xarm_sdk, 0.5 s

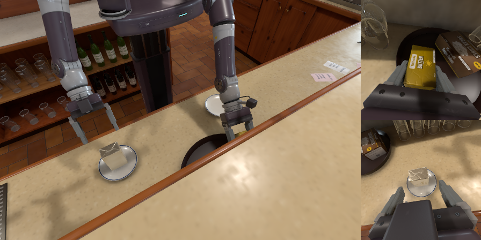R 454 -424 131, 68 -1 -73, 0 -100 1, 92. L 699 -8 60, 78 -14 -61, -17 -99 2, 66. Camera 864 -348 606, -54 29 -79, 50 86 -2
right.set_servo_cartesian([453.7, -424.0, 130.8, 179.5, -43.0, 0.2])
right.set_gripper_position(831)
left.set_servo_cartesian([698.8, -8.2, 60.2, 178.5, -52.6, -8.5])
left.set_gripper_position(597)

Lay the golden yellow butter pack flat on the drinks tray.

right.set_servo_cartesian([453.3, -424.0, 130.8, 179.6, -43.0, 0.2])
left.set_servo_cartesian([701.7, -9.4, 58.7, 180.2, -53.8, -10.9])
left.set_gripper_position(505)
